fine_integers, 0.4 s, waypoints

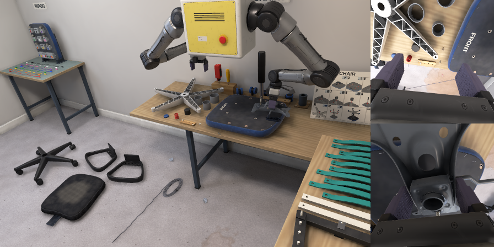R 251 -186 791, -18 5 -98, -96 -22 16, 77. L 295 338 949, 0 0 -100, 0 -100 0, 94. Base. Camera -1225 -672 1640, 67 53 -52, 55 -82 -14
25074,-18645,79124,23899,-19114,-2609,7743,29510,33845,94914,-31404,-1,0,9400,0,0,0

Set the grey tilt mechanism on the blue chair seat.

24503,-7637,77498,22211,-22227,53,6747,29505,33806,94893,-31418,-1,-1,9400,-7,17,-2
